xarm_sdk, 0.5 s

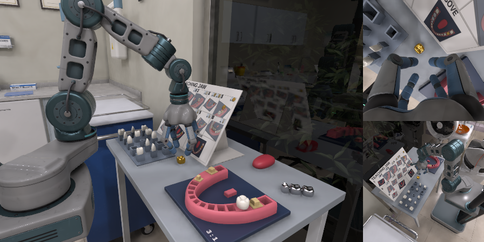R 476 59 76, 6 2 -100, 6 -100 -1, 48, tips 0 -31 157, 31 0 157, 0 37 158, -31 0 157. Base. Camera 142 -542 383, 46 83 -30, 87 -49 0
arm.set_servo_cartesian([476.3, 58.5, 76.3, -179.2, -3.5, 3.3])
arm.set_gripper_position(255)
arm.move_thumb(0.0, -30.6, 157.4)
arm.move_index(30.6, 0.0, 157.4)
arm.move_middle(0.0, 36.6, 157.5)
arm.move_ring(-30.7, 0.0, 157.2)
base.move(0.0, 0.0, 0.0)

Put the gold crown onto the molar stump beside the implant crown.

arm.set_servo_cartesian([474.4, 80.9, 75.6, -179.0, -4.1, -2.7])
arm.set_gripper_position(233)
arm.move_thumb(0.0, -31.4, 156.9)
arm.move_index(31.9, 0.0, 157.2)
arm.move_middle(0.0, 31.8, 157.9)
arm.move_ring(-31.5, 0.0, 157.4)
